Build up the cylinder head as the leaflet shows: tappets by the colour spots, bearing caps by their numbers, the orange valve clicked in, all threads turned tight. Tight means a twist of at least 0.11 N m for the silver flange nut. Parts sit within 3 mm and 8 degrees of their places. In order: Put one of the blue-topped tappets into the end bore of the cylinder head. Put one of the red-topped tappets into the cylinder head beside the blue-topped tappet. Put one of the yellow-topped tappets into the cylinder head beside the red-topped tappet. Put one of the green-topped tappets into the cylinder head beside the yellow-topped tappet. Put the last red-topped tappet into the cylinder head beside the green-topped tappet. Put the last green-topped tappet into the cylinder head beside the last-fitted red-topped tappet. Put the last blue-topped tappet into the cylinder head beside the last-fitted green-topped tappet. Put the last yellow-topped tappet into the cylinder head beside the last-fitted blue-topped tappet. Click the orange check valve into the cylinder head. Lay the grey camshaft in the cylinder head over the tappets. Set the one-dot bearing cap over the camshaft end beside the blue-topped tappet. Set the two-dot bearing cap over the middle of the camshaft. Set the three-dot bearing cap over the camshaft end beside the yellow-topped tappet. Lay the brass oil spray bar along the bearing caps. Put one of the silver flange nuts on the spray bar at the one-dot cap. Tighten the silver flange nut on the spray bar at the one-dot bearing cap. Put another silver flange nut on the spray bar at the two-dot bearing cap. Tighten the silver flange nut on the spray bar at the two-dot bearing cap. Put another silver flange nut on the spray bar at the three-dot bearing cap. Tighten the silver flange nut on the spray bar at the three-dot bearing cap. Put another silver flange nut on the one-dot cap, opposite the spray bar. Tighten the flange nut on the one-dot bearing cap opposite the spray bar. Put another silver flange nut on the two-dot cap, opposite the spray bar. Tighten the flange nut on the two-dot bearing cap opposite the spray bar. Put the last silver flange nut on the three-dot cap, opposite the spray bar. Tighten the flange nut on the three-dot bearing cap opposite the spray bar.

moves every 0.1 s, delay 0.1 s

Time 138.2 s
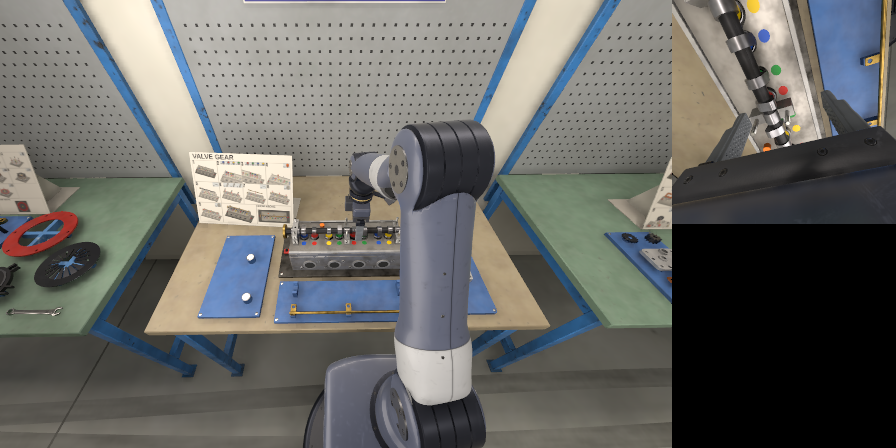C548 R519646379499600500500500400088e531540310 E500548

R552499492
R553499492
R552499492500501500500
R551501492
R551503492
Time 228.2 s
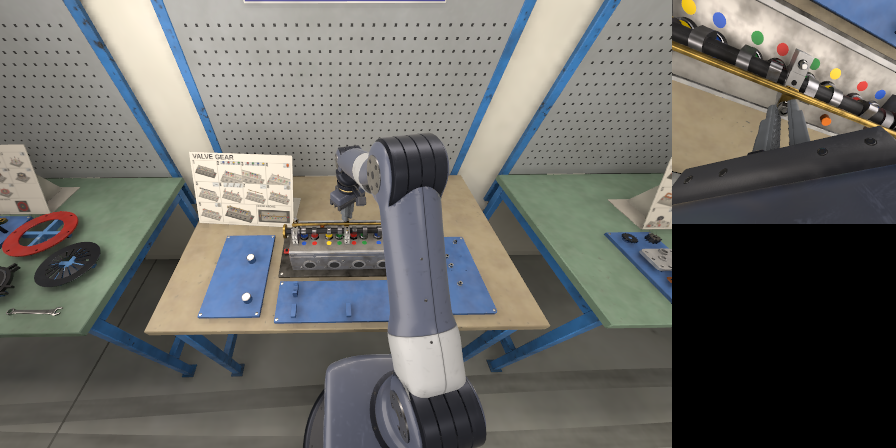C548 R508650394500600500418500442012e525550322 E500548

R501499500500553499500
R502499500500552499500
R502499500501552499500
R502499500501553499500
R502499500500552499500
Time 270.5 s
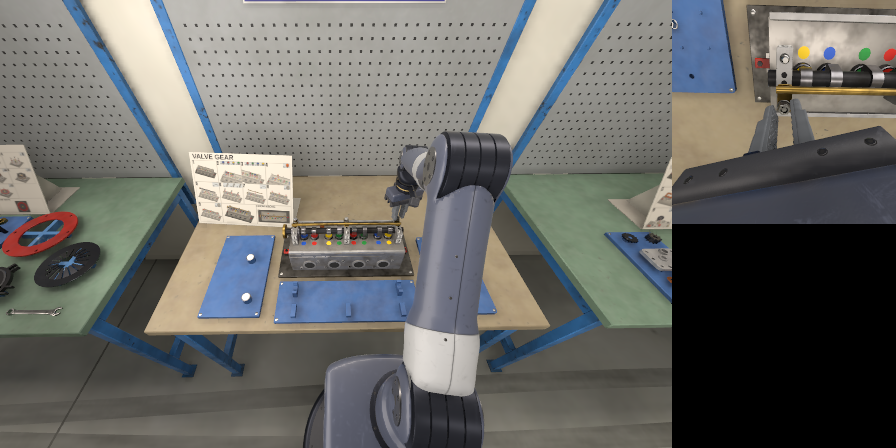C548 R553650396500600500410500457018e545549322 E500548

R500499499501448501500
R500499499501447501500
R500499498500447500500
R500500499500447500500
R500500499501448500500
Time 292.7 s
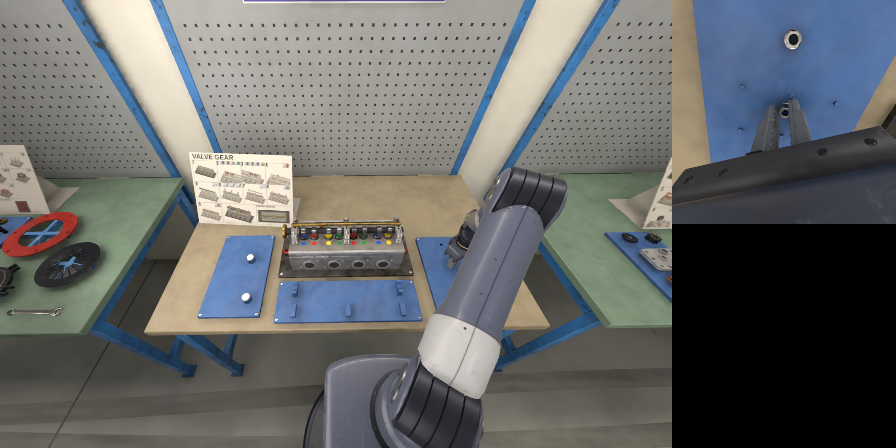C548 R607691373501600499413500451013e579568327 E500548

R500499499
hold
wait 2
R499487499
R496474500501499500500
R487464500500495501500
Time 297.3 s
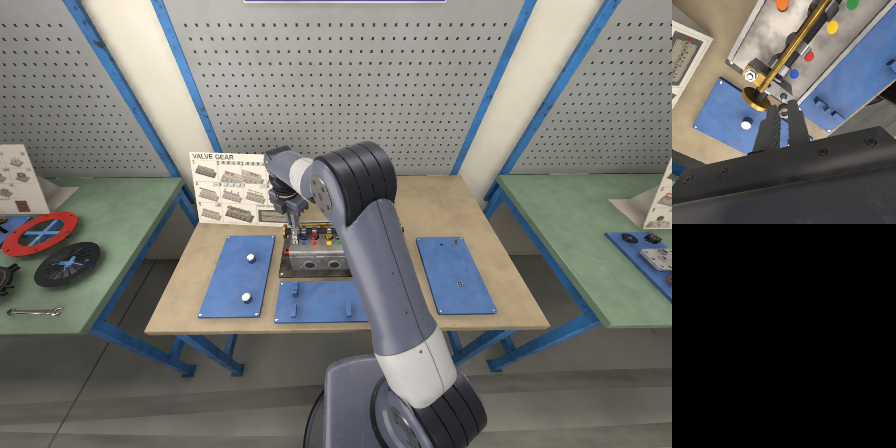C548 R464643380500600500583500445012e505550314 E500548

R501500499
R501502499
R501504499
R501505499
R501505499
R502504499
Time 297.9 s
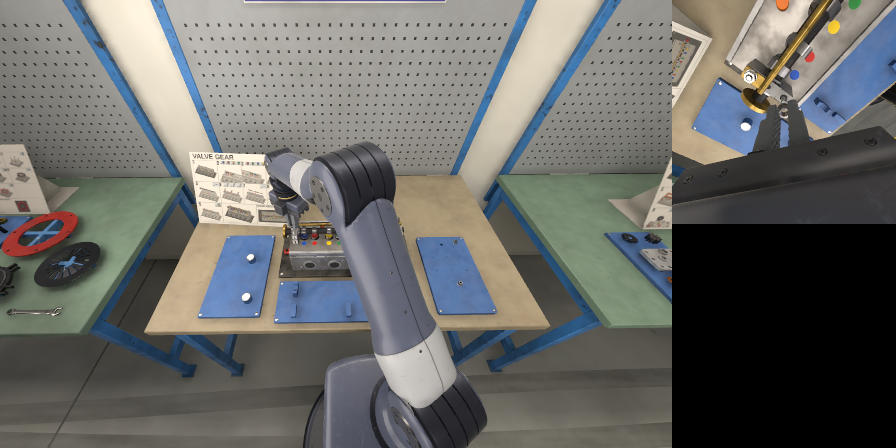C548 R464645380500600500583500445012e505551314 E500548

R502504499
R501504499500499500500
R501504499
R501504500
R501504500
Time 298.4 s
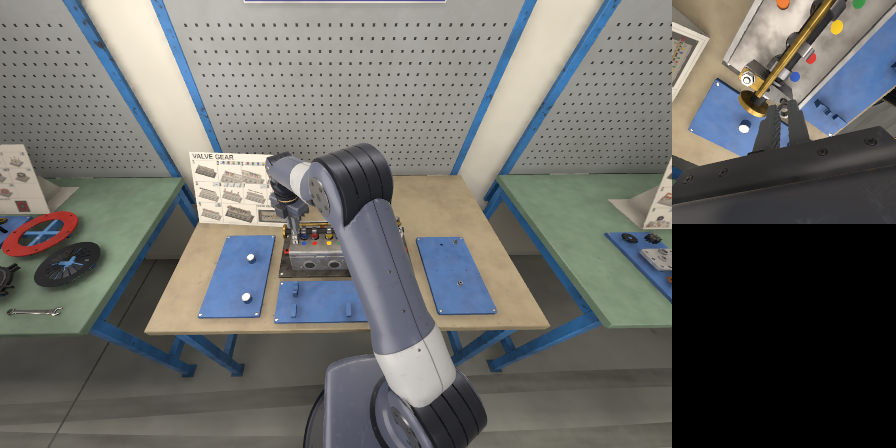C548 R464647380500600500584500446012e505551315 E500548

R501504499
R502504498
R502504499
R501504499
R501505499
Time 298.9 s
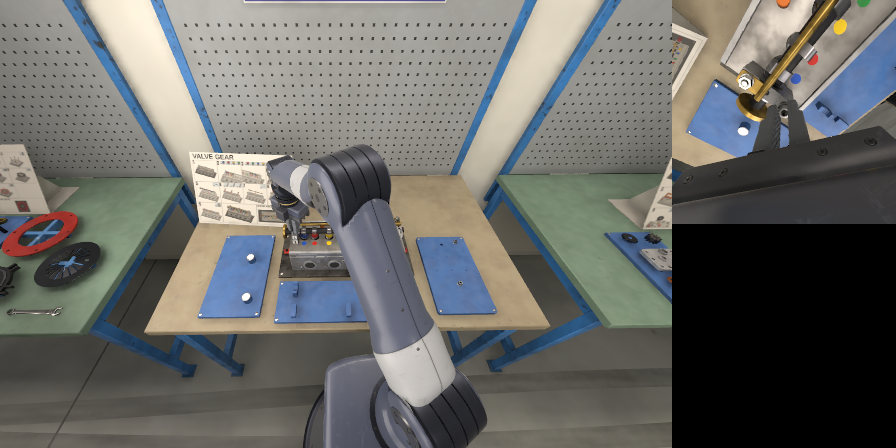C548 R464650380500600500584500446012e504552316 E500548

R502504499
hold
hold
R502501499499508500500
R501500499499518500500
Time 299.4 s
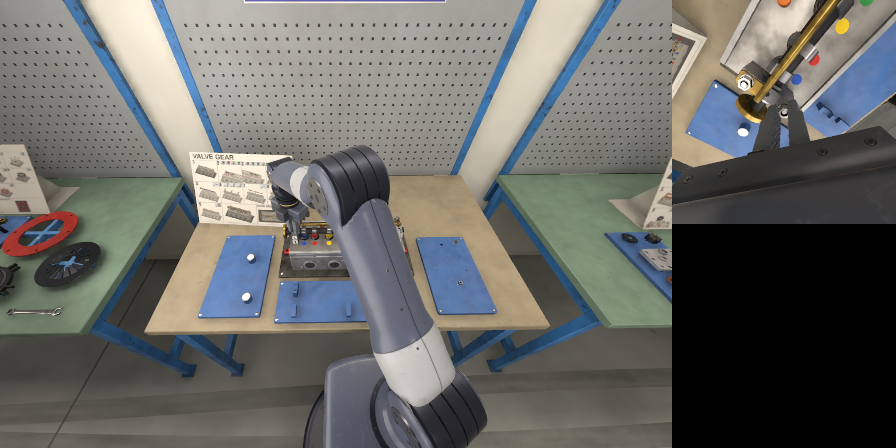C548 R464651380500600501583501444012e504553317 E500548

R501500499500532499500
R501500499500545499500
R501500499500551500500
R501500499500552500500
R501500500500552499500
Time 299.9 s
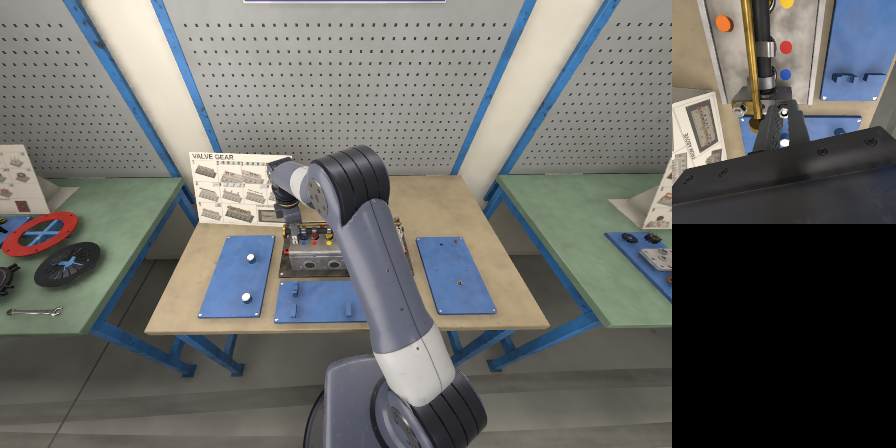C548 R464651380500600500523500403012e504553316 E500548

R501500500500552499500
R501500500500552500500
R501500501501552500500
R501500501501552499500
R501500501500551500500
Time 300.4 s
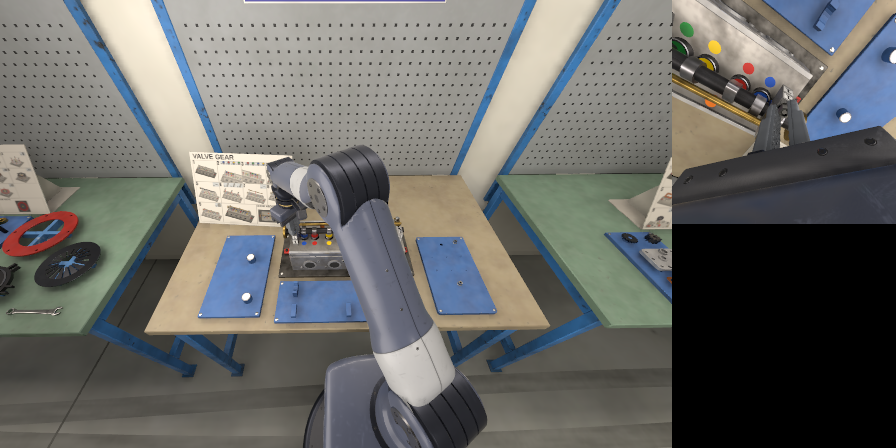C548 R464651380500600500431500428012e504553317 E500548

R501500502501551500500
R502500502501552499500
R502500502501552499500
R502500502501552499500
R503500502501552499500
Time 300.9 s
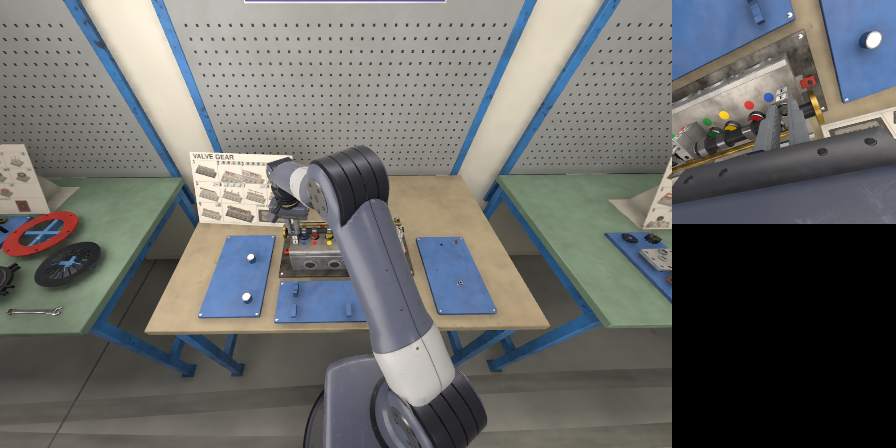C548 R464651379500600499402500518012e504553317 E500548

R503500502501552499500
R503500502501552499500
R504500502501552499500
R504500501500552499500
R504500501500551498500
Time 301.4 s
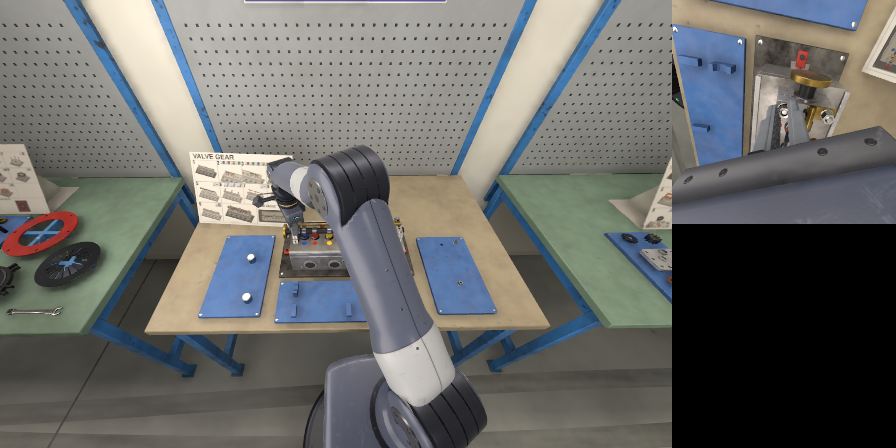C548 R464651380499600500462500592012e504553317 E500548

R504500501500551498500
R504499500500549499510
R504499500500530499506
R503498500500507499500
R501498499500479499500
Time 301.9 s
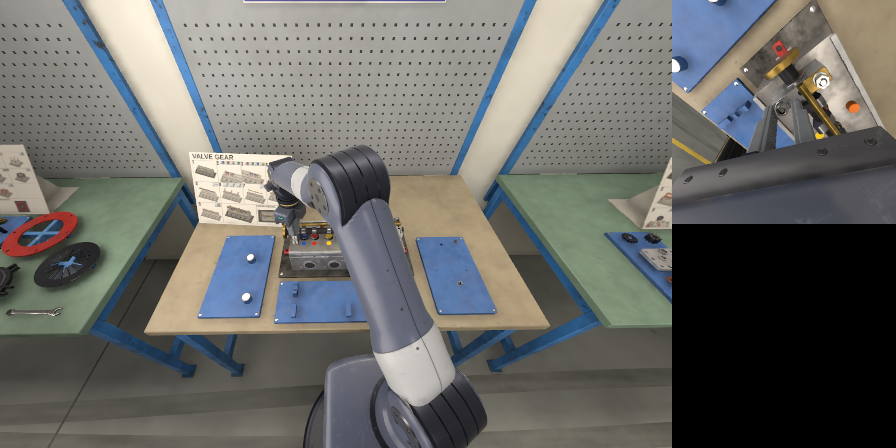C548 R464651380499600500535501594018e504553317 E500548

R501499499500458500500
R501499499500449501500
R501499499500447501500
R501499499500447501500
R501499499500447501500
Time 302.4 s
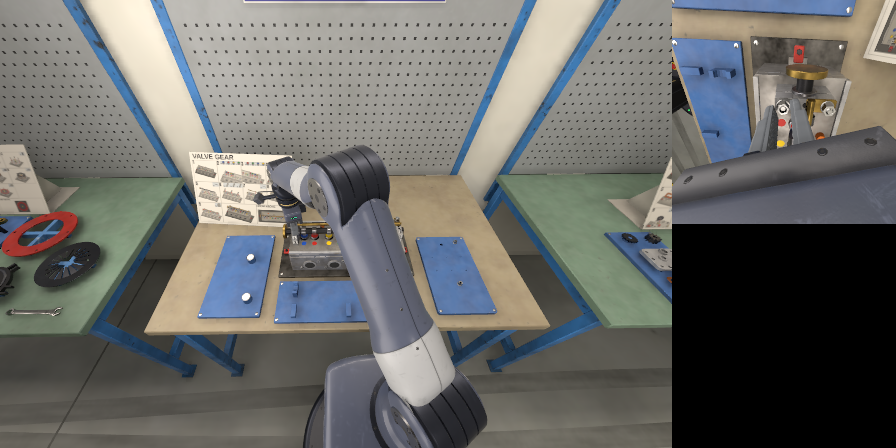C548 R464651380500600500455500589018e504553317 E500548

R501499499500447501500
R501499499500447500500
R501499499500448500500
R501499499500447501500
R501499499500447501500
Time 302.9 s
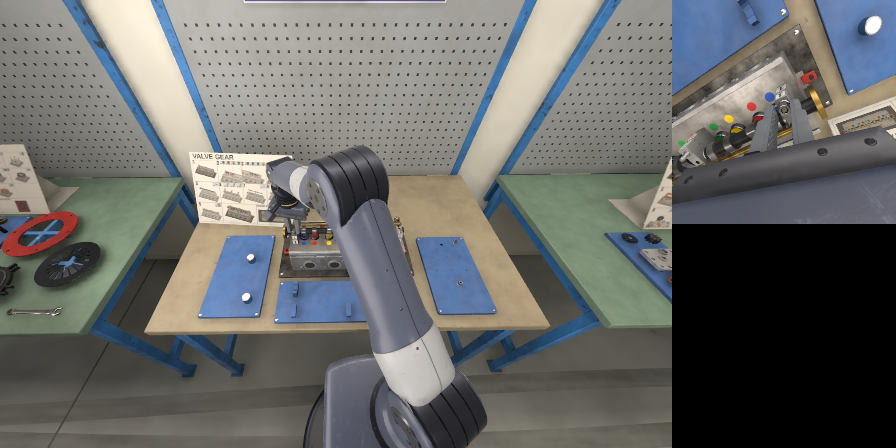C548 R464651380501600500400501509018e504553316 E500548

R501499500500448501500
R501499500500447501500
R502500499500447500500
R502499499500447500500
R502499499500448501500
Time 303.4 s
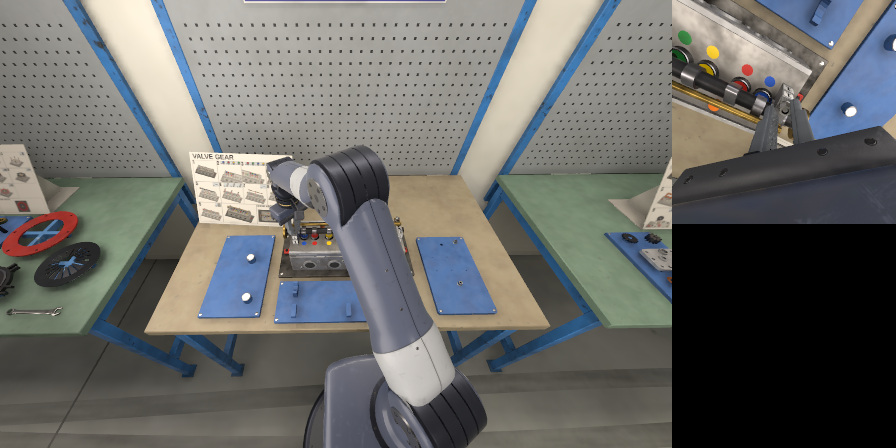C548 R464651380500600500439500421018e504553317 E500548

R501499499500447501500
R501499499500447500500
R501499499500447500500
R501499499500447501500
R501499499500448501500
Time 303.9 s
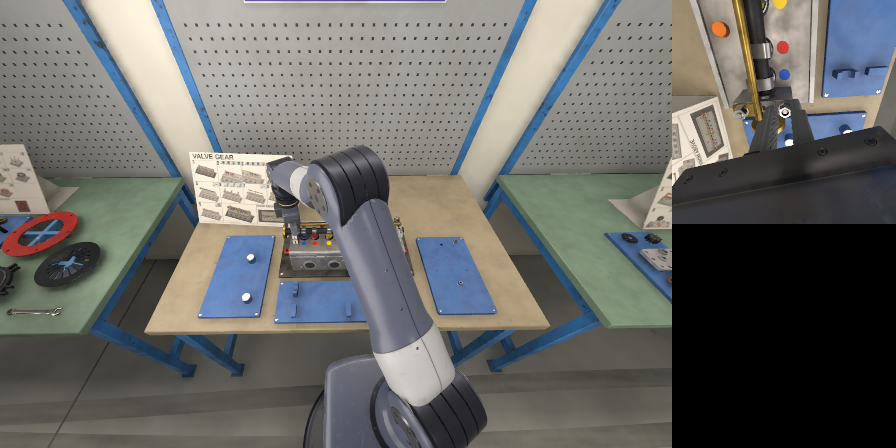C548 R464651380500600500534500406018e504553317 E500548

R501499499500447501500
R501499499500447501500
R501499499501448501500
R501499499501447501500
R501499499500451500500
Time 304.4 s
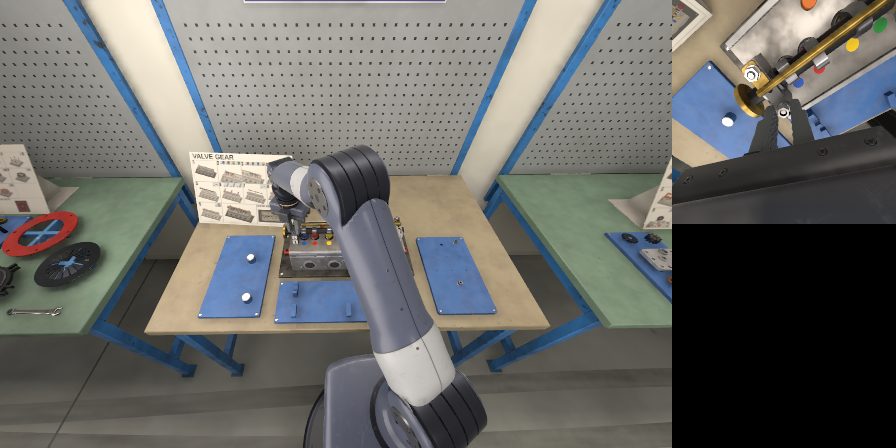C548 R464651380500600500598500479018e504553316 E500548

R501499500500470500500
hold
R501499499500498500500
R502499499500500500489
hold
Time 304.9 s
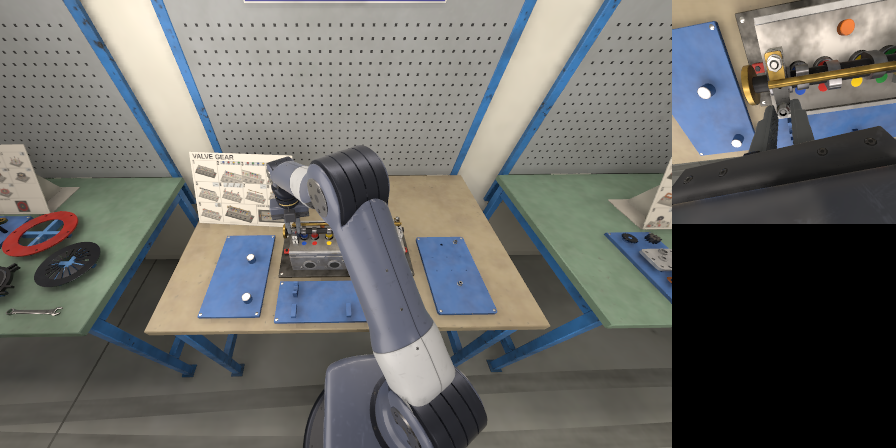C548 R464651380500600500599500516018e504553317 E500548

hold
R501498499
hold
hold
hold
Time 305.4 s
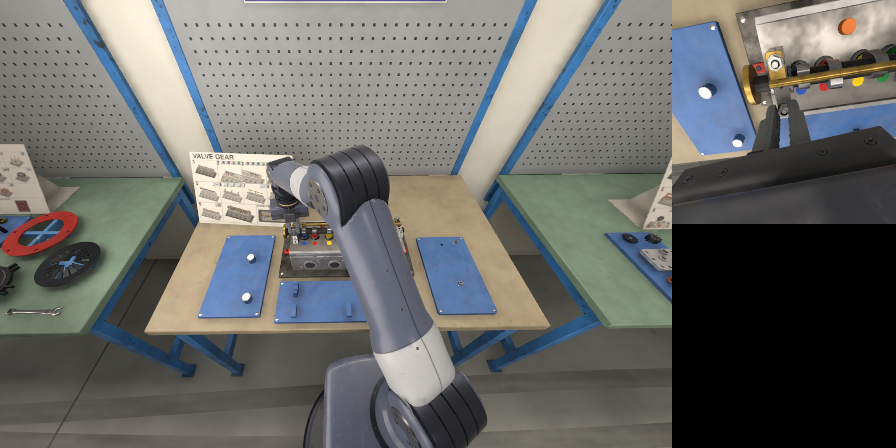C548 R464651380500600500599500516013e504553316 E500548

hold
R503499499500522500500
R503499499500544499500
R502499499500552499500
R502499499500554499500
R502499499500554499500
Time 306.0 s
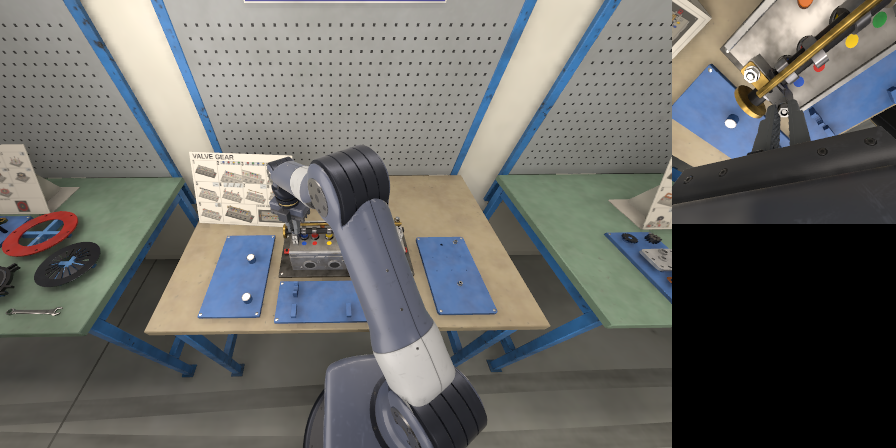C548 R464651380500600500589500454013e504553316 E500548

R502499499500552499500
R501499499500552499500
R501499499500552500500
R501499500500553500500
R501499500500552499500
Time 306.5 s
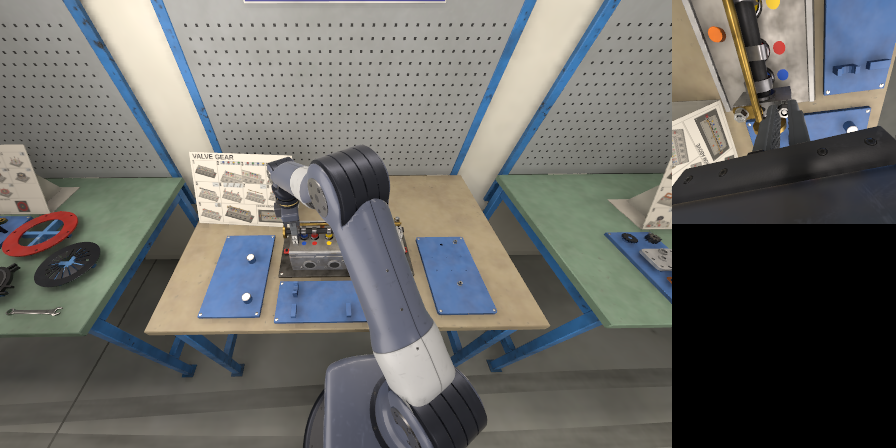C548 R464651380500600500508500400012e504553316 E500548

R501499500500552499500
R501499501501553500500
R501499501501552500500
R501499501501553499500
R501499502501553499500
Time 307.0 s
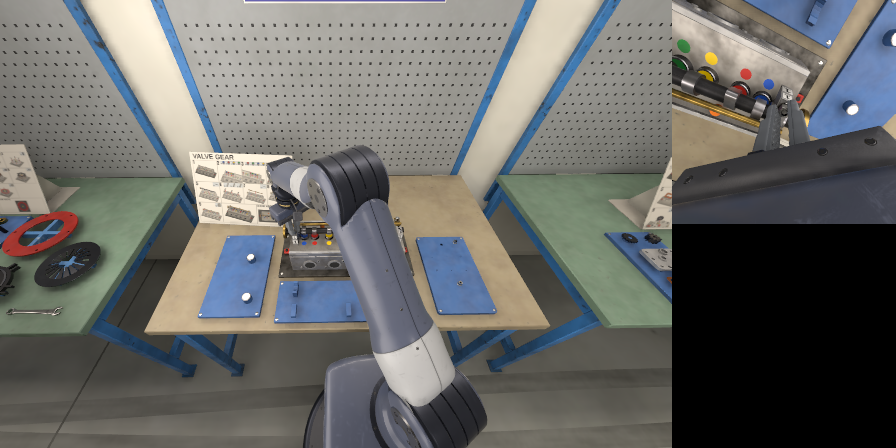C548 R464651380500600499421500439012e504553317 E500548

R502499502501552500500
R502499502501552500500
R502499502501553499500
R502499502501552499500
R503499502501553499500
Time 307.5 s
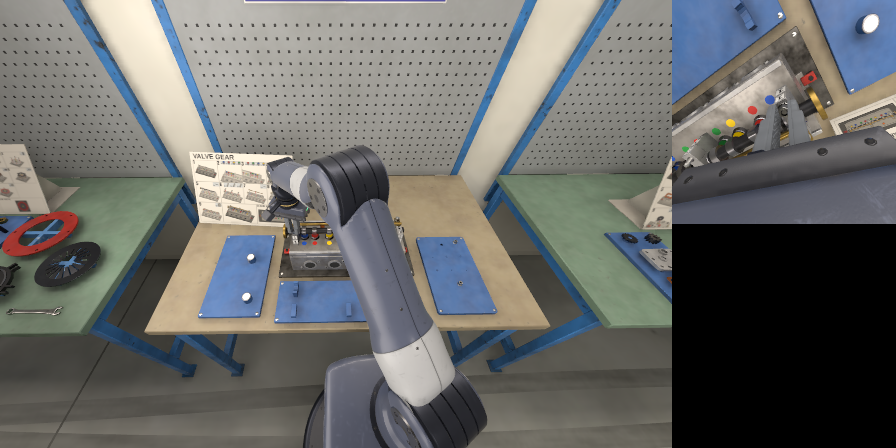C548 R464651379500600499406500534012e504553317 E500548

R503499502501552499500
R503499502501553499500
R504499501501553499500
R504499501500553498500
R504499501500552498500
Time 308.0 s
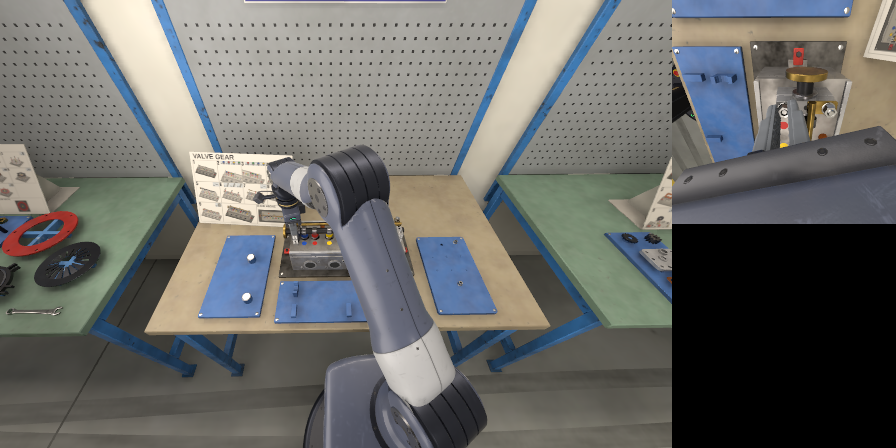C548 R464651380499600500478500598012e504553316 E500548

R504499500500552498500
R504499500501553499500
R504499500500548499510
R504498500500530499506
R503498499500507499500
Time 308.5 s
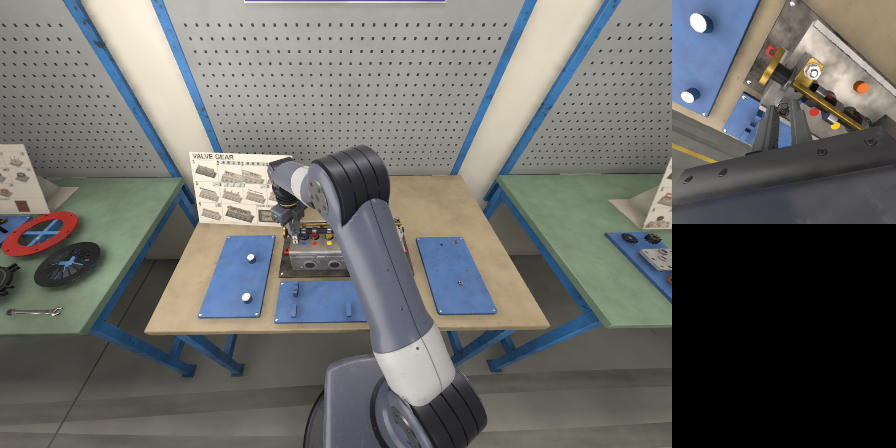C548 R464651380499600500565501576019e504553317 E500548

R501498499500479499500
R501498500500457500500
R501499499500449501500
R501499499500447501500
R501499499501447500500
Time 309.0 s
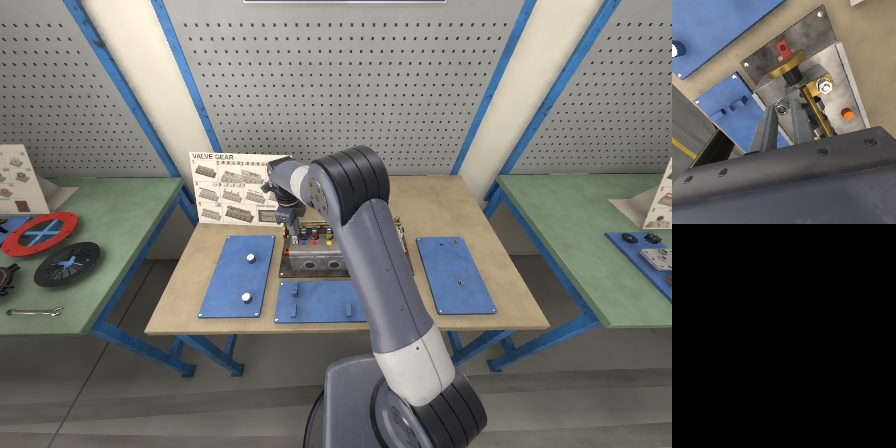C548 R464651380500600499512501599018e504553317 E500548

R501499499501447500500
R501499499500447501500
R501499499499448501500
R501499499500448500500
R501500499500448500500
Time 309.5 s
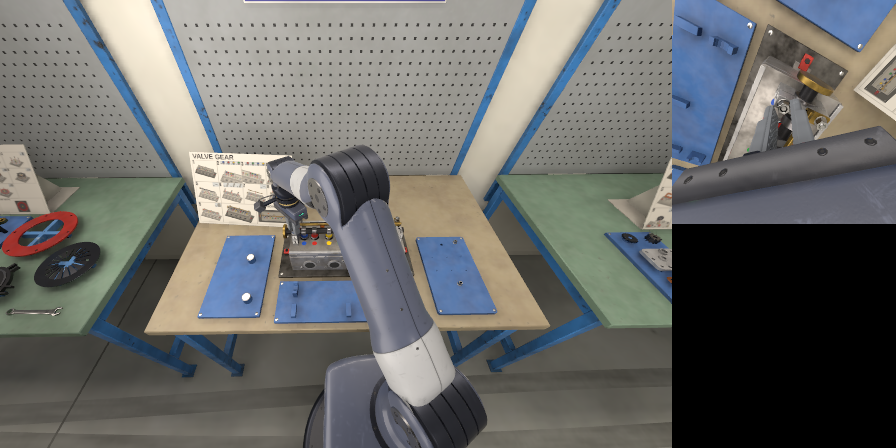C548 R464651380500600500423500564018e504553316 E500548

R501499499500447501500
R501499499500448501500
R501499499500448501500
R501499499500447500500
R502499499500447500500
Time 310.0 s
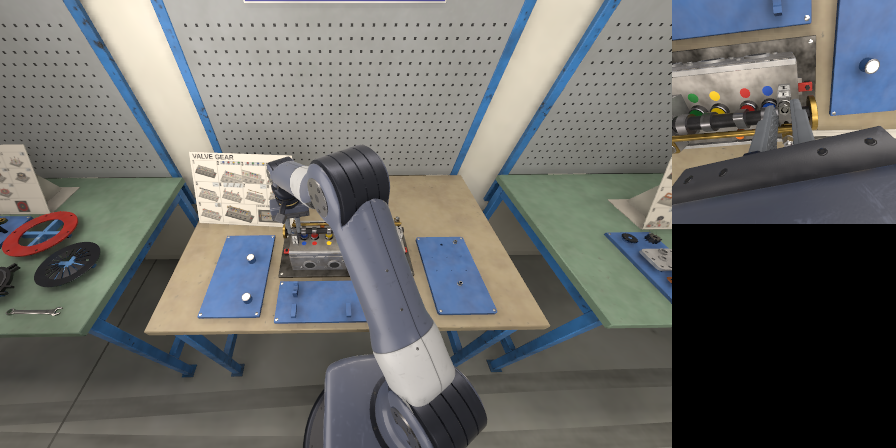C548 R464651380500600500405500469018e504553316 E500548

R501499499500448500500
R501499499500448501500
R501499499500448501500
R501499499500448500500
R501499499500448500500
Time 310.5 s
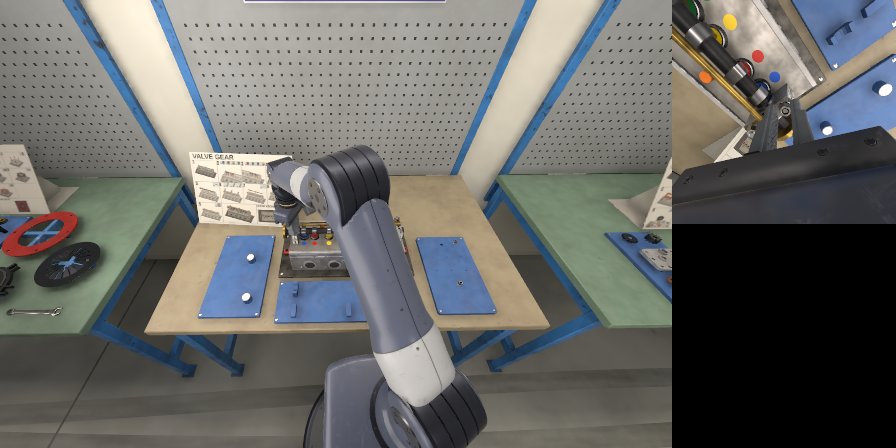C548 R464651380500600500476500403018e504553316 E500548

R501499499500448500500
R502499500500447501500
R501499499500447501500
R501499499500447501500
R501499499500448500500
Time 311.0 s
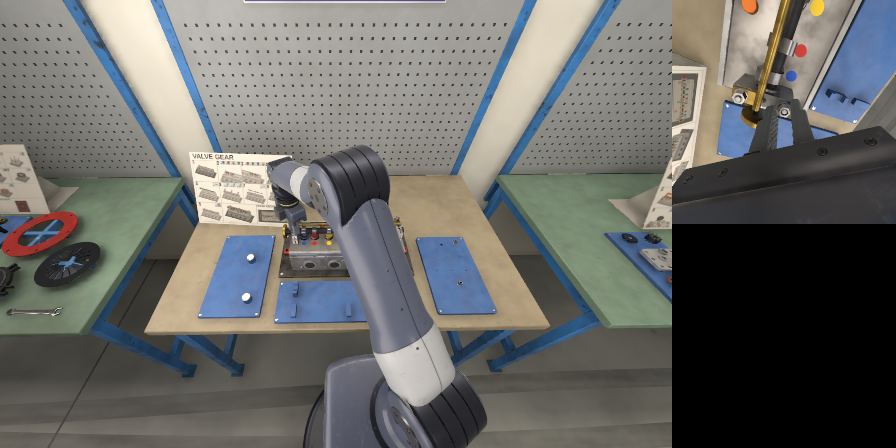C548 R464651380500600500569500427018e504553316 E500548

R501499500500448500500
R501499499500448501500
R501499499500451501489
R502500499500470501500
R502500499500490500500
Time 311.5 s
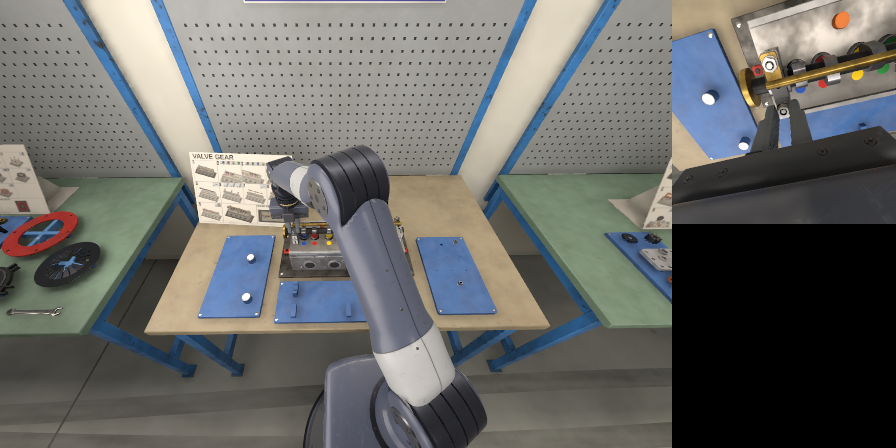C548 R464651380500600500599500512013e504553316 E500548

hold
hold
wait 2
R503500499500523499500
R503500499500545499500
R502500499500554499500
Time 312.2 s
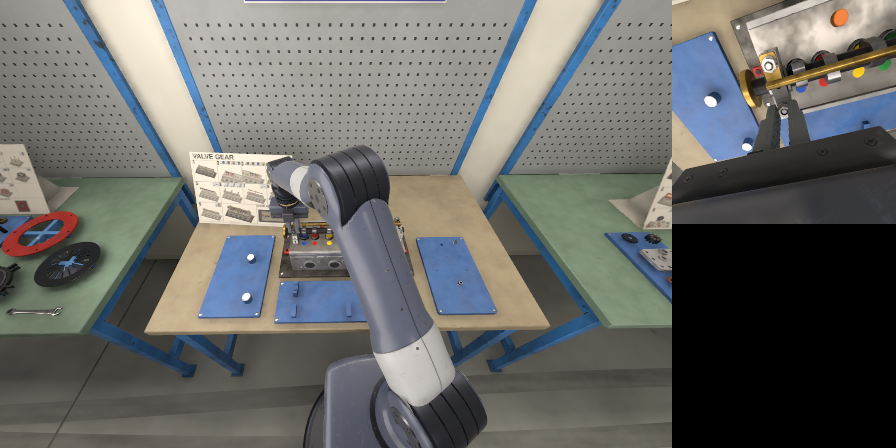C548 R464651380500600500600500494012e504553316 E500548

R502500499500554499500
R502500499500554499500
R502500499500553499500
R502500499500553499500
R501500500500552499500
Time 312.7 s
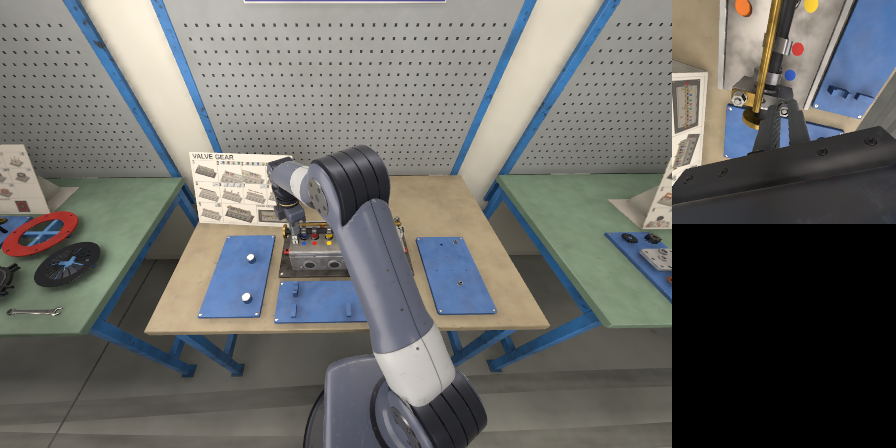C548 R464651380500600500547500412012e504553316 E500548

R501500500500553499500
R501500500500553499500
R501500500500553500500
R501500501501552500500
R501500501501553499500
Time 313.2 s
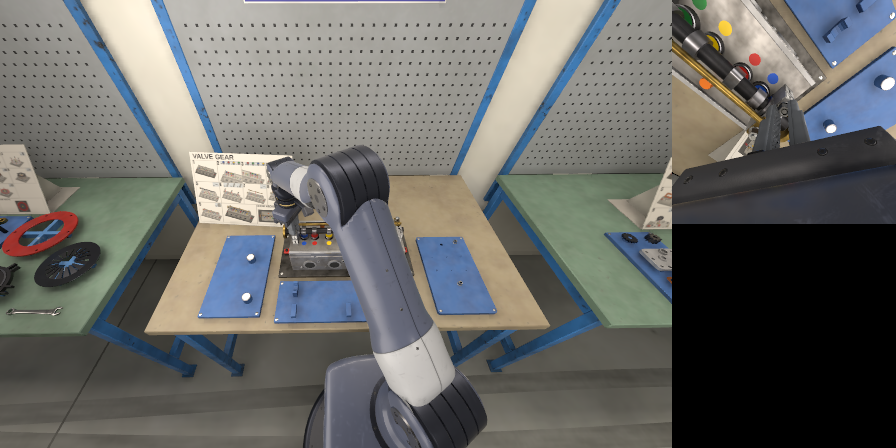C548 R464651380500600500450500413012e504553317 E500548

R501500501501553499500
R502500501501553500500
R502500501501553500500
R502500502501552499500
R502500502500553499500
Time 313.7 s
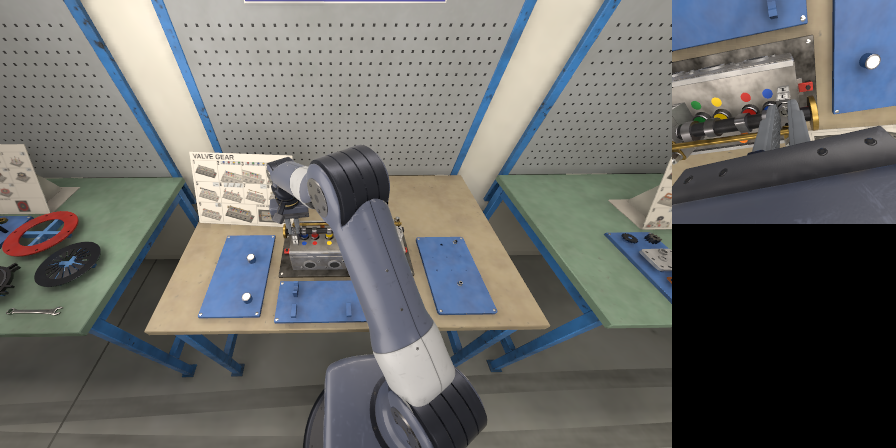C548 R464651379500600500400500495012e504553317 E500548

R502500502501553499500
R503500502501553499500
R503500501501552499500
R503500501501552499500
R504500501501552499500
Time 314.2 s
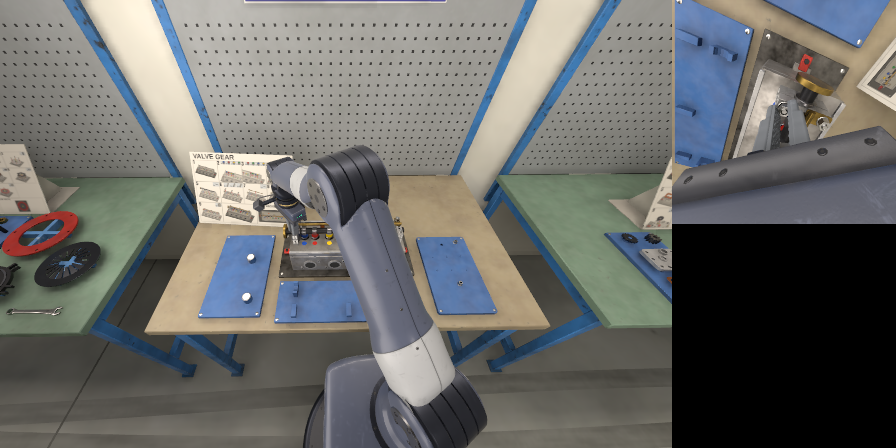C548 R464651380500600499442500582012e504553317 E500548

R504500501500553499500
R504500501500553499500
R504500500500550498510
R504500500500531498506
R502498500500506499500
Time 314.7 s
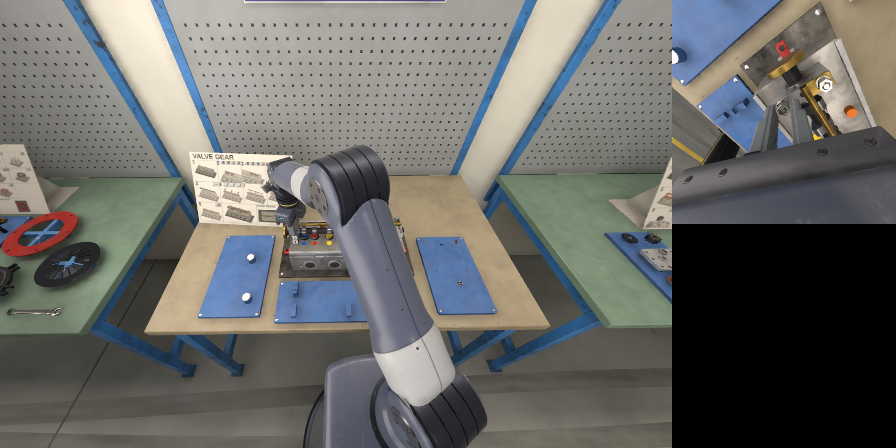C548 R464651380500600499533501595022e504553317 E500548

R500498499501479500500
R500499499501458501500
R501499499500448501500
R501499500500447500500
R501499499500448500500
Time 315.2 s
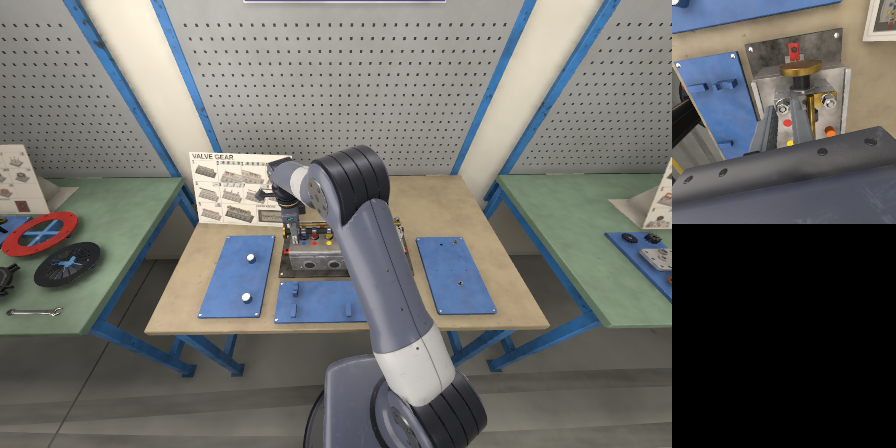C548 R464651380500600500473500596018e504553316 E500548

R501499499500448501500
R501499499500447501500
R501499499500448500500
R501499499500447500500
R501499499499447501500
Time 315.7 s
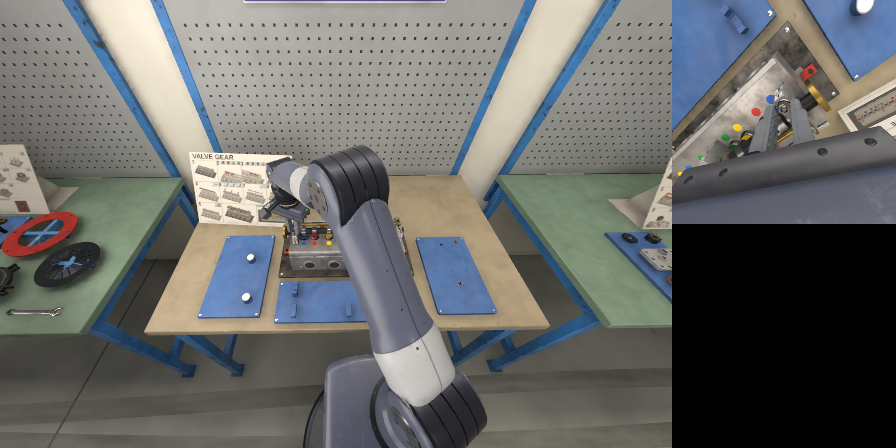C548 R464651380500600500404500529018e504553316 E500548

R501499499499448501500
R501499499500448500500
R502499499501447500500
R502499499500447501500
R501499499500447501500
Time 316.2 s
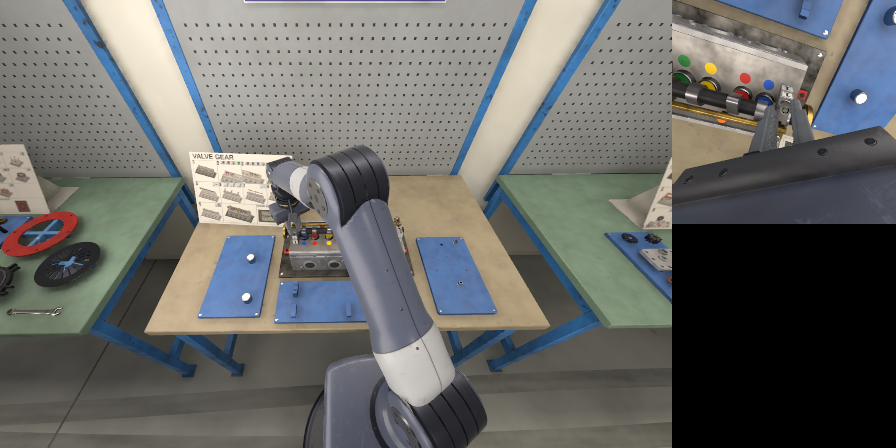C548 R464651380500600500424500435018e504553316 E500548

R501499499500448501500
R501499499500447500500
R501499500500447500500
R501499499500448501500
R501499499500447501500
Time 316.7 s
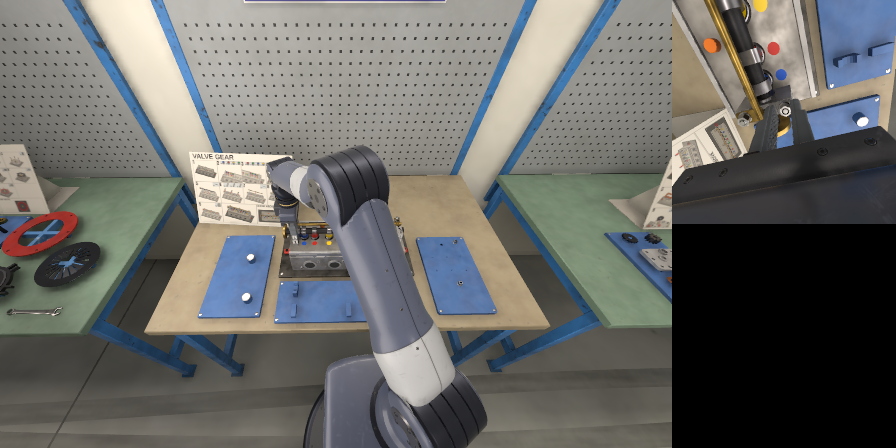C548 R464651380500600500514500401018e504553317 E500548

R501499499500447501500
R501499499500448500500
R501499499500447500500
R501499499500447501500
R501499499500447501500
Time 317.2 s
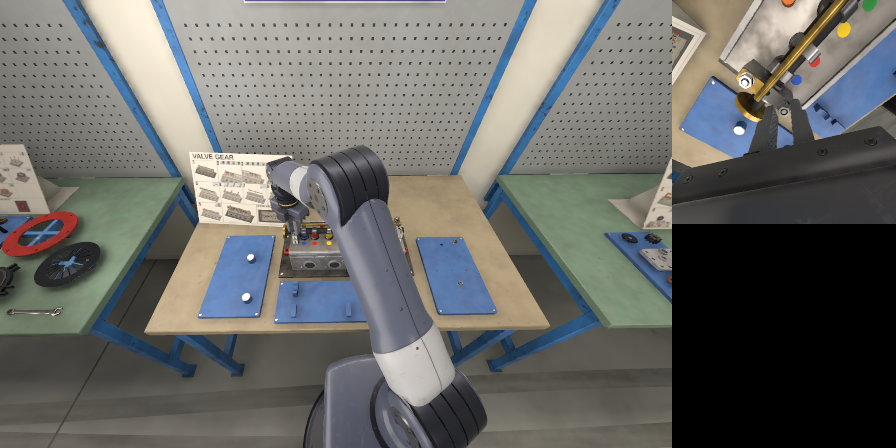C548 R464651380500600500591500459018e504553317 E500548

R502499499500451501489
R501500499500469501500
hold
hold
hold
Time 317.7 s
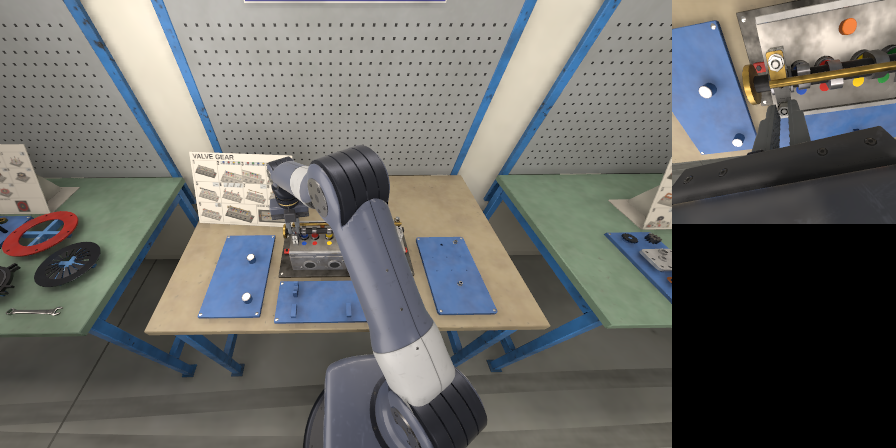C548 R464651380499600500599501516013e504553317 E500548

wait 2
R503501499500523499500
R503501499500545499500
R503501499500553499500
R502501499500553499500
R502501499500554499500
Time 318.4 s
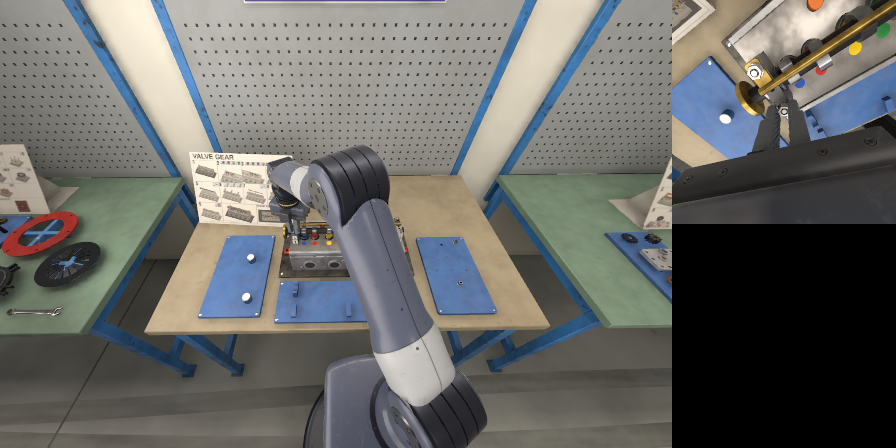C548 R464651380499600500593501464013e504553317 E500548

R502500499500554499500
R501500499500554499500
R501500499500554499500
R501500500500553500500
R501500500500553500500
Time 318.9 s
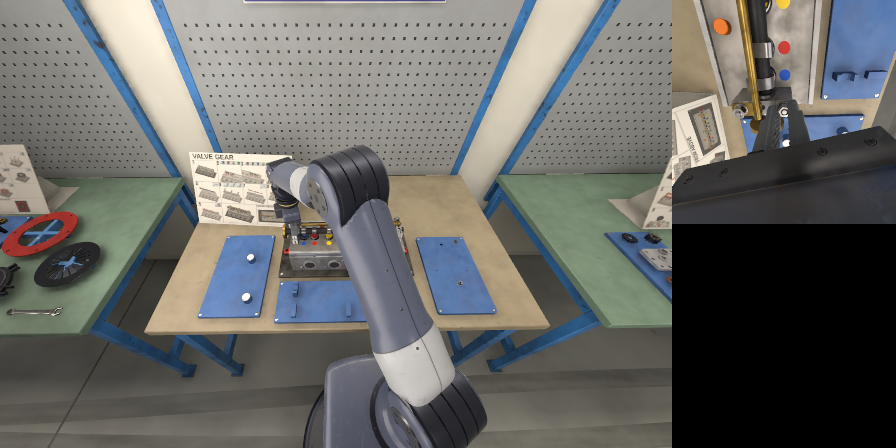C548 R464651380501600500519500402012e504553317 E500548

R501500500500552500500
R501500501501553500500
R501500501501552499500
R501500501501553499500
R501500502501553500500
